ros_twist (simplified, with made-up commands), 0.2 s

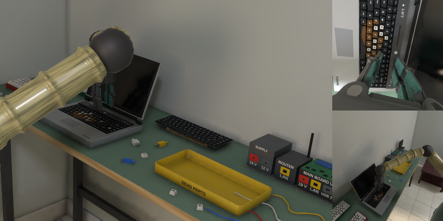R 685 248 89, 9 7 -99, 98 17 10, 36. Camera 31 -1442 779, 44 82 -37, 89 -45 7

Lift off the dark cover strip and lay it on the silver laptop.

twist: {linear: {x: 0.022, y: 0.061, z: -0.028}, angular: {x: -0.24, y: 0.26, z: 0.49}}
gripper: {position: 0.036}
